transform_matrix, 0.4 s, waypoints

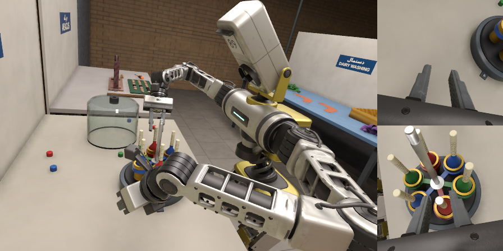R 357 -145 203, 9 64 -76, 99 -14 0, 30. L 475 202 171, 32 -56 -77, -87 -50 0, 30. Base. Camera 525 645 571, -32 -86 -39, -95 28 16
right matrix: 0.110 0.990 0.092 0.357 0.756 -0.143 0.639 -0.145 0.645 -0.001 -0.764 0.203; gripper: 0.030
left matrix: 0.380 -0.868 0.319 0.475 -0.665 -0.496 -0.558 0.202 0.643 0.000 -0.766 0.171; gripper: 0.030
base: 0.000 0.000 0.000

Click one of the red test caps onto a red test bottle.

right matrix: 0.113 0.990 0.089 0.354 0.768 -0.144 0.624 -0.160 0.630 -0.002 -0.776 0.232
left matrix: 0.379 -0.869 0.319 0.474 -0.664 -0.495 -0.560 0.202 0.644 0.001 -0.765 0.171
